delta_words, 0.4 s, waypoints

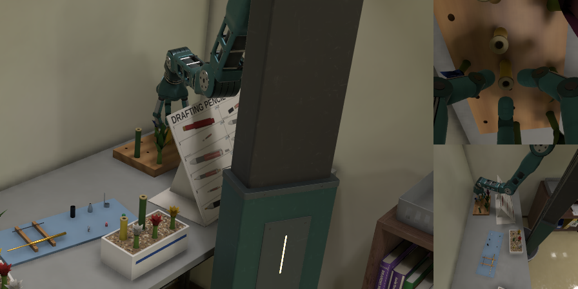R -55 896 1982, 0 100 0, 23 0 -97, 29, tips 0 -23 152, 20 12 152, -20 12 152. Base. Camera 988, 4 43 90, 100 -10 0

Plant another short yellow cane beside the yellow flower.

R right 1 down 23 ccw 1 close 7t500503499i496498499m503498499 B500500500
